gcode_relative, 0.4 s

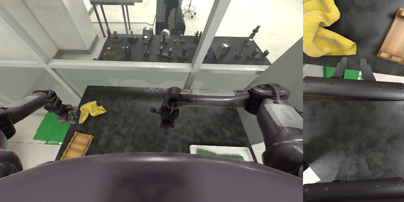R 352 -79 957, 0 0 -100, 91 -42 0, 25. L 443 549 861, 0 0 -100, -100 -3 0, 34. Base. Head 0 58. Camera 125 3 1620, 53 0 -85, 0 -100 0

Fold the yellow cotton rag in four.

T1 G91 G1 X0.4 Y0.1 Z-0.1
T2 G91 G1 X15.9 Y1.4 Z-29.8 A0.2 B0.2 C8.3 S30.6
